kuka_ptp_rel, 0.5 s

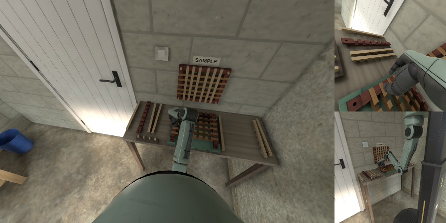R joints 13 14 110 24 -91 -32, 624 -26 87, 6 2 -100, 90 44 6, 20, tips 19 29 149, 20 83 150, 8 52 89, -13 49 79. Torso joints 619. Base. Head 1 49. Camera 108 2 796, 66 1 -76, 2 -100 0

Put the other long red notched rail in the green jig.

PTP_REL {A1 -10.18, A2 13.40, A3 -20.99, A4 8.48, A5 -2.31, A6 -17.94}
GRIP(19.8)
